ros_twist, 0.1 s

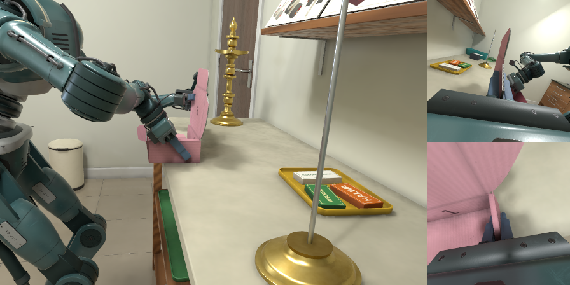R 452 -143 826, 64 -1 -77, -1 -100 0, 10. L 501 39 962, 1 -99 17, -100 1 10, 2. Base. Camera 338 -1023 1096, 21 94 -25, 98 -20 6

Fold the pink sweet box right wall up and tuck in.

right_twist: {linear: {x: 0.002, y: 0.004, z: -0.005}, angular: {x: 0.00, y: 0.00, z: 0.00}}
right_gripper: {position: 0.009}
left_twist: {linear: {x: 0.000, y: 0.000, z: 0.000}, angular: {x: 0.00, y: 0.00, z: 0.00}}
left_gripper: {position: 0.000}
cmd_vel: {linear: {x: 0.000, y: 0.000}, angular: {z: 0.00}}
